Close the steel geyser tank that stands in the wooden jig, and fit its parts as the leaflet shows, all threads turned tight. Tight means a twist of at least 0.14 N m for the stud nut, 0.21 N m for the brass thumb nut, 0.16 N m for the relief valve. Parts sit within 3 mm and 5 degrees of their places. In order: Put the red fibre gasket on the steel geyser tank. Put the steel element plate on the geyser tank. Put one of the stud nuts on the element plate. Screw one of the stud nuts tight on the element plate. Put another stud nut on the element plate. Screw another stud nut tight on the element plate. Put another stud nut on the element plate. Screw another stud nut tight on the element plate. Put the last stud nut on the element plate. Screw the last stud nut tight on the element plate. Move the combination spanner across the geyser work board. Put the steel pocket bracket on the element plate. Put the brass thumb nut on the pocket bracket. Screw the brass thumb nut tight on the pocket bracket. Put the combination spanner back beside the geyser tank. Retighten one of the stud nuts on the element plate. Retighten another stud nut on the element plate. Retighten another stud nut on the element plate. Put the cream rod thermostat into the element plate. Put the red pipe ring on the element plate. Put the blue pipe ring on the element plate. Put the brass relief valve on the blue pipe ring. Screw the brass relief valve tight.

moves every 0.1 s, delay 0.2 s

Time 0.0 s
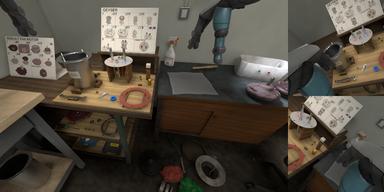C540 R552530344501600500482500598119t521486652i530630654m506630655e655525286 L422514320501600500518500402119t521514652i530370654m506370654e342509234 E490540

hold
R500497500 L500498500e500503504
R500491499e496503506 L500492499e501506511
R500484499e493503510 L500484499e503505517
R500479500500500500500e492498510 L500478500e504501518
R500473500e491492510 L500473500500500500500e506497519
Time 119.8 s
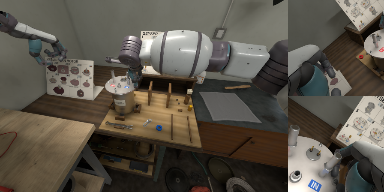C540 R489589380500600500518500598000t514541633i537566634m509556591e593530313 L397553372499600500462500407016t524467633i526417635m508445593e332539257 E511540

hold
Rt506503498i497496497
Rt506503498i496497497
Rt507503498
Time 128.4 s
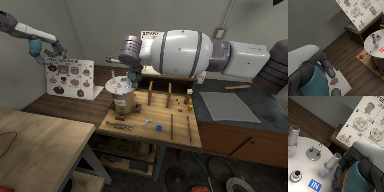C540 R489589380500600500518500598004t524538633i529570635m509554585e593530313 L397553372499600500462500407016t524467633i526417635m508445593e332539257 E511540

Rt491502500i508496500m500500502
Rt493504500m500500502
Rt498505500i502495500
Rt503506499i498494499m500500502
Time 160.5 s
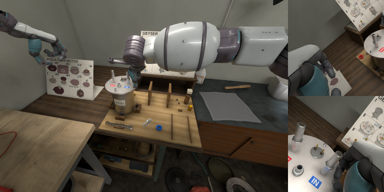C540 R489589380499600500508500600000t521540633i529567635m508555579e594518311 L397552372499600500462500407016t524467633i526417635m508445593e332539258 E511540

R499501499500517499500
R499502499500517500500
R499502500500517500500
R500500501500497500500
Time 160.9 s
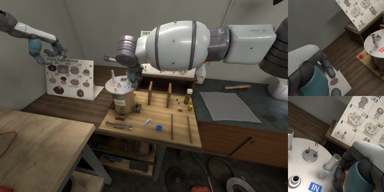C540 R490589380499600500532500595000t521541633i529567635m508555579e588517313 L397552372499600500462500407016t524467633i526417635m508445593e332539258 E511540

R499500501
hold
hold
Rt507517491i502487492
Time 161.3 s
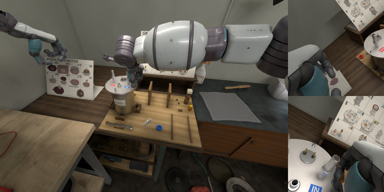C540 R490588380499600500535500594000t521541634i528567635m508555579e587517313 L397552372499600500462500407016t524467633i526417635m508445593e332539257 E511540

R499500500500502500500
R500500500500509500500
R500501499500514500500
R499501500500510500500
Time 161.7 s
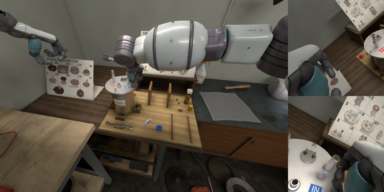C540 R490588380499600500538500593000t521541634i528567635m508555579e586517313 L397552372499600500462500407016t524467633i526417635m508445593e332539257 E511540

R498500501500504499500
hold
hold
R499501500500508500500
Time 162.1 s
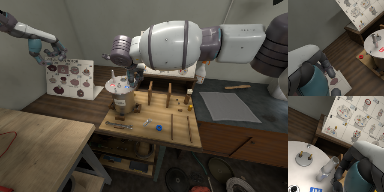C540 R490588380500600501548500588000t521541634i528567635m508555579e584517314 L397552372499600500462500407016t524467633i526417635m508445593e332539258 E511540

R500501499500515500500
R499501500499512500500
Rt507517491i502488493
R499501501500501500500
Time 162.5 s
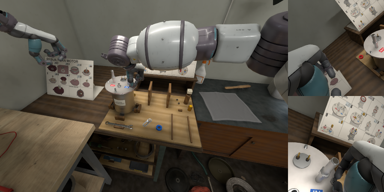C540 R490588379500600501557500582000t522541634i528567635m508555579e581517315 L397552372499600500462500407016t524467633i526417635m508445593e332539258 E511540

hold
hold
R499500501
hold
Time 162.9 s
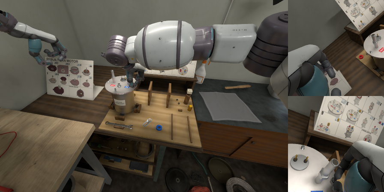C540 R490589379500600501560500580000t522541634i528567635m508555579e580517315 L397552372499600500462500407016t524467633i526417635m508445593e332539258 E511540

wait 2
Rt506515493i502490495
Rt503506497i501496498
Rt500499500i500500499
R498500501i500501500
Rt500499500
Rt500498500i500502500
Rt500497500i499503500
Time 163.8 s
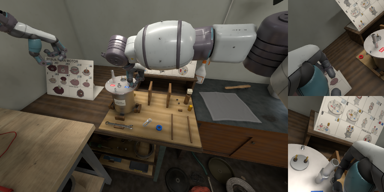C540 R490588379500600501560500580001t522540634i528568635m508555579e580517315 L397552372499600500462500407016t524467633i526417635m508445593e332539257 E511540

Rt501494500i499508500m500499503
Rt501494500i498511500m500500507
Rt502497500i499508500m500498509
Rt501500500m500499509
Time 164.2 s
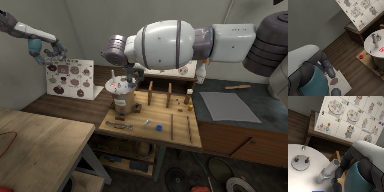C540 R490588379500600500560500580006t522537634i527572635m508555580e580517315 L397552372499600500462500407016t524467633i526417635m508445593e332539257 E511540

Rt501502500m500500506
Rt500502500m500501504
hold
hold
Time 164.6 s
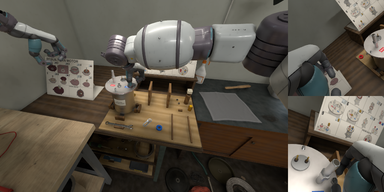C540 R490588379500600500560500580011t524535634i526580635m508554591e580517315 L397552372499600500462500407016t524467633i526417635m508445593e332539257 E511540

R500500500500496500500
R500500501500491500500
R500500501500487500500
R500500500500484500500
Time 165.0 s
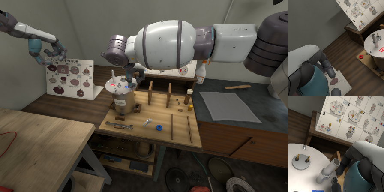C540 R490588379500600500555500583011t524536634i526580635m508554592e582517315 L397552372499600500462500407016t524467633i526417635m508445593e332539257 E511540

R500499500500482500500
R500499501500482500500
R500500501500482500500
R500500501500482500500
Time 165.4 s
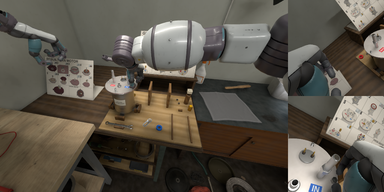C540 R490588379500600500536500593011t524536634i526580635m508554592e586517313 L397552372499600500462500407016t524467633i526417635m508445593e332539257 E511540

R500500500500481501500
R501500501500481501500
R501500501500482501500
R500500501500482500500
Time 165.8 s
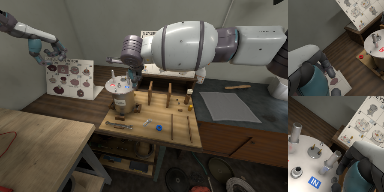C540 R490588380501600500509500600011t524536634i526580635m508554592e594518311 L397552372500600500462500407016t524467633i526417635m508445593e332539257 E511540

R499500501500482500500
R500500501500483501500
R500500500500485501500
R501500500500487501500
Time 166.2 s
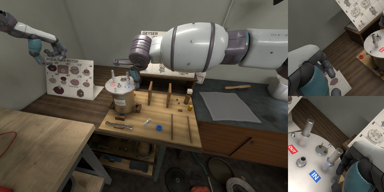C540 R490588380501600500480500598011t524536634i526580635m508554592e601520308 L397552372499600500462500407016t524467633i526417635m508445593e332539257 E511540

R500500501499489500500
R500500501499492500500
R499500500500495501500
R500500500
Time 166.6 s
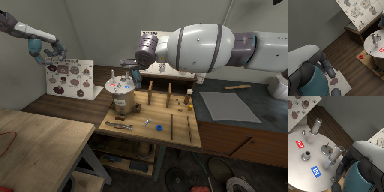C540 R490588380501600500464501593011t524536634i526580635m508554592e604522307 L397552372499600500462500407016t524467633i526417635m508445593e332539257 E511540

R501500500500500500500
hold
R499500500t500501500i500499500
R497502502t500504499i500495500
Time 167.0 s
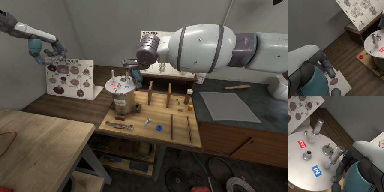C540 R490588380500600500463500593011t524536634i526580635m508554592e604522307 L397552372499600500462500407016t524467633i526417635m508445593e332539257 E511540

R495503503
Rt500503500i500495500
Rt500502500i500495500
Rt501498500i501495500
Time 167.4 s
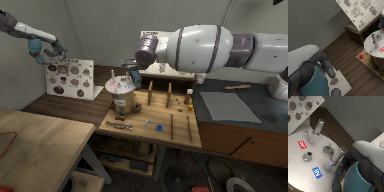C540 R489589381500600500463500593006t524539633i526576635m508554592e603523308 L397552372499600500462500407016t524467633i526417635m508445593e332539257 E511540

Ri501495500
R499501501i500495500
Rt500499500i500495500
Rt500504499i500498498
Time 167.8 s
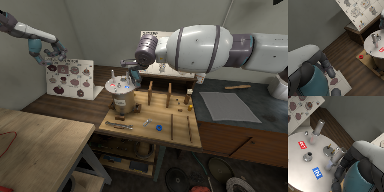C540 R489589381500600500463500593004t524537633i527570635m508554592e603523308 L397552372499600500462500407016t524467633i526417635m508445593e332539257 E511540

Rt501511497i502494496m500500497
Rt501516494i502489493m500499496
Rt501512495i501491495m500500496
Rt501513494i502489494m500500496
Rt502514494i503488494m500500496
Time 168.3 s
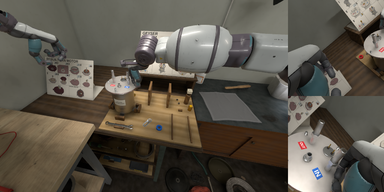C540 R488589381500600500463500593001t524539633i527568635m509554589e603523308 L397552372499600500462500407016t524467633i526417635m508445593e332539258 E511540

Rm500500496
Rt502515494i502487493m500500496
hold
R500501500t502516492i496488492m500501497
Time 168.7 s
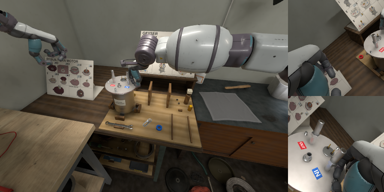C540 R489589381500600500463500593001t524539633i533567636m509554584e603523308 L397552372499600500462500407016t524467633i526417635m508445593e332539257 E511540

hold
Rt505516492i497487491m500501498
hold
hold
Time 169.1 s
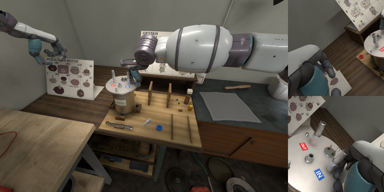C540 R488589381500600500463500593001t521540633i527568636m509555581e603523308 L397552372499600500462500407016t524467633i526417635m508445593e332539258 E511540

hold
R502502502
hold
R503502501500500500500
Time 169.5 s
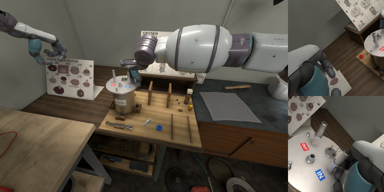C540 R488589381500600500462500593002t521540633i527568636m509555580e603523308 L397552372499600500462500407016t524467633i526417635m508445593e332539258 E511540

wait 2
R502502502
hold
R502502501
hold
Rt508517493m500500499
hold
R503501502500502500500
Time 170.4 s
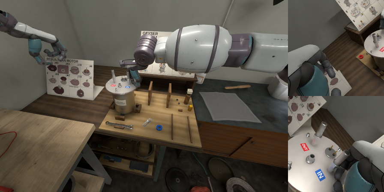C540 R488589380500600500462500592002t522540633i527568636m509555579e603523308 L397552372499600500462500407016t524467633i526417635m508445593e332539258 E511540

R503501502500508500500
R503501502500514500500e493492502
R503501501500517500500
R504501501500517500500
R504501500500517500500t499513494i503487493
